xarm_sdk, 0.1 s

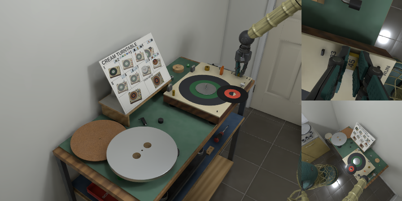R 763 -407 122, 0 -2 -100, -98 -20 0, 17. Base. Camera -3 988 1042, 60 -52 -60, -66 -75 -1
arm.set_servo_cartesian([762.6, -407.4, 122.1, 180.0, -1.3, -78.3])
arm.set_gripper_position(129)
base.move(0.0, 0.0, 0.0)

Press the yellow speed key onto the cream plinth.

arm.set_servo_cartesian([762.0, -407.3, 118.1, 179.5, -1.6, -78.3])
arm.set_gripper_position(245)
